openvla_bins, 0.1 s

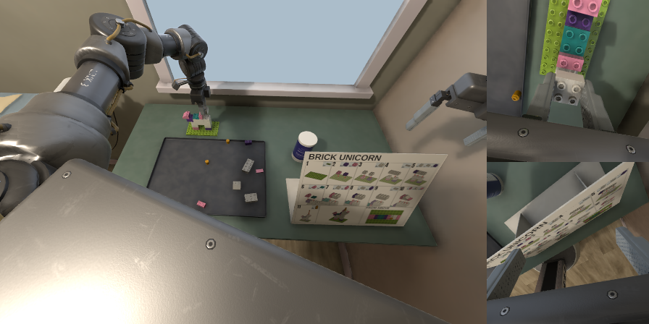R 456 -70 409, 0 52 85, 92 33 -20, 110. L -184 -243 816, 0 52 85, 5 -85 52, 30. Head 23 58. Camera 699, 0 -52 -85

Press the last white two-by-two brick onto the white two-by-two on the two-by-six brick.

128 128 128 128 128 128 255 128 128 128 128 128 128 57 128 128
